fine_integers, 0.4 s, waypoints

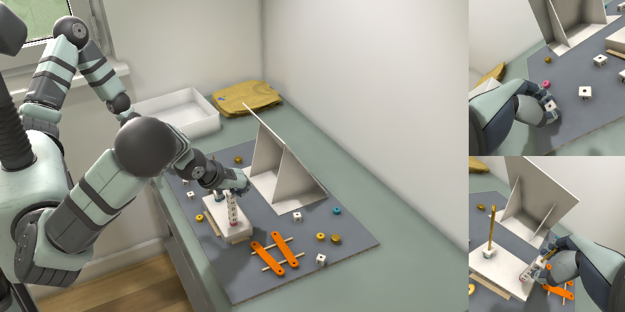R 477 -56 904, 4 27 -96, 100 -7 2, 32, tips 13 17 105, 20 62 106, 5 61 105, -9 34 54. L 433 264 789, 5 -30 -95, -99 -15 -1, 14, tips 13 -26 104, 19 -53 105, 5 -52 104, -9 -34 53. Base. Camera 187 -862 1629, 29 76 -58, 91 -40 -7
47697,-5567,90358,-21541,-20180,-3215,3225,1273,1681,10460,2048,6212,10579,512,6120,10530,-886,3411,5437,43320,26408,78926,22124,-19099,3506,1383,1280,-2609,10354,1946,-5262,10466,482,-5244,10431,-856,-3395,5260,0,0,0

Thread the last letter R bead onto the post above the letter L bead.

51510,-8851,89256,-22715,-18693,-3514,3347,1289,1650,10457,2046,6292,10576,508,6169,10529,-885,3415,5415,43787,23633,83907,22126,-19105,3504,0,1426,-4152,9868,1849,-4454,10215,512,-4489,10188,-855,-3395,4950,-8,-1,0
